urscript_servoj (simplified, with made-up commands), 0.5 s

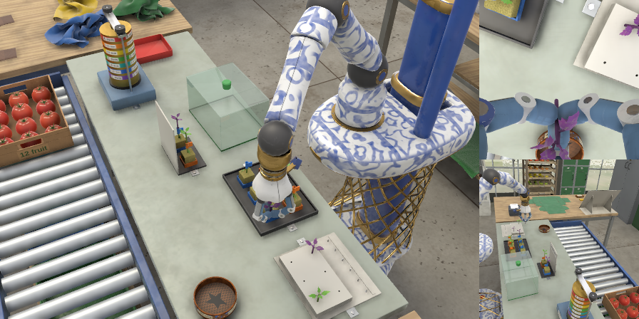R joints -12 35 23 94 -16 54 -41, 495 239 151, 0 1 -100, 14 99 1, 0, tips 0 -10 132, 6 3 133, -6 3 133. Torso joints 545. Base. Camera 909 907 1105, -32 -64 -70, -90 44 0
servoj([-0.2143, 0.6091, 0.3950, 1.6377, -0.2705, 0.9437, -0.7221])
rq_move(255)
set_thumb([0.000, -0.010, 0.132])
set_index([0.006, 0.003, 0.133])
set_middle([-0.006, 0.003, 0.133])
set_torso([0.545])
set_base([0.000, 0.000, 0.0000])

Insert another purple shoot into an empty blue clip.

servoj([0.0176, 0.4093, 0.3632, 1.9416, -0.1969, 0.8208, -0.8229])
set_thumb([0.000, -0.009, 0.131])
set_index([0.003, 0.001, 0.130])
set_middle([-0.003, 0.001, 0.131])
